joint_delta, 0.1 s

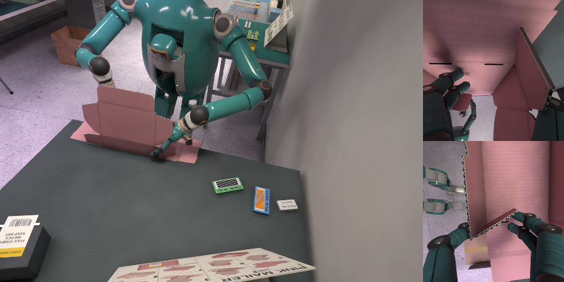R joints 50 32 -40 102 60 -94 48, 431 -62 846, 4 27 -96, 98 19 9, 54, tips 0 -35 145, 12 40 146, -12 33 146. L joints 40 56 -44 97 87 -47 -135, 491 154 831, 28 -63 -72, 95 30 10, 89, tips 0 51 145, 12 -59 145, -12 -50 147. Torso joints 486. Base. Camera 1112 539 1558, -71 -18 -68, -35 93 12

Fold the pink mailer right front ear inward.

R500522519505515493495499t500500500i500498500m500501500 L494498493504470516504497t500500501i500505502m500500500 B500500500
